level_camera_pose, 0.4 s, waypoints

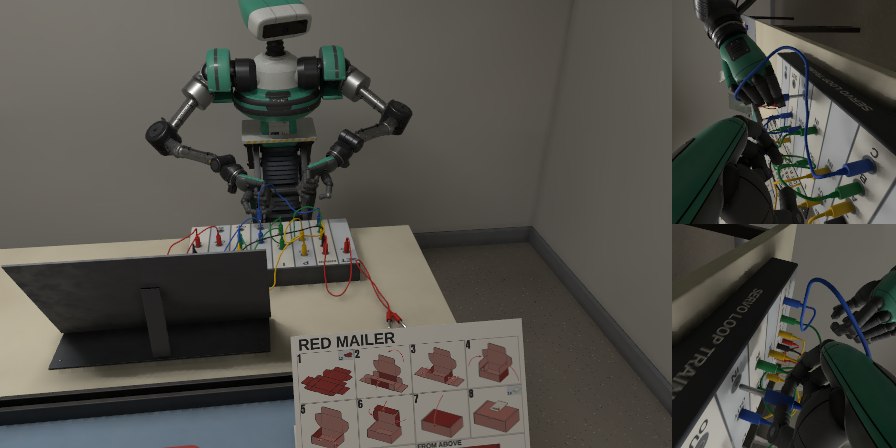R -225 812 1548, 12 47 -88, 99 -1 13, 2, tips 18 34 106, 19 56 108, 6 45 63, -10 43 56, -22 42 51. L -64 772 1567, -4 65 -76, 100 1 -4, 14, tips 17 -27 106, 17 -68 107, 7 -43 74, -10 -41 66, -21 -39 60. Base. Camera 924, 0 48 88, 100 0 0
R444703637512547412599499513002t500500500i500500500m500500500r500500500l500500500 L484693642496565424600501496014t500500500i500500500m500500500r500500500l500500500 B500500500

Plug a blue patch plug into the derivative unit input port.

R444705637512547412599499513000t501511494i503488493r500499500l501499501 L484693642496565424600500496014i500501500m500500501l500500499
